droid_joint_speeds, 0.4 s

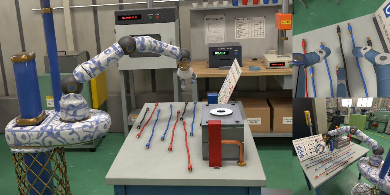R joints -14 54 13 59 32 53 55, 643 373 1012, 7 64 -76, 65 -61 -46, 48, tips 0 -32 147, 28 16 147, -28 16 147. Torso joints 559. Base. Camera 529 -1839 1525, -5 97 -26, 100 4 -6

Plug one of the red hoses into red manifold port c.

[0.23, -0.19, 0.02, 0.20, -0.37, 0.17, -0.97, 0.66, 0.000, 0.000, 0.000, 0.000, 0.000, 0.000, 0.000, 0.000, 0.000, 0.000, 0.000, 0.000, 0.000]
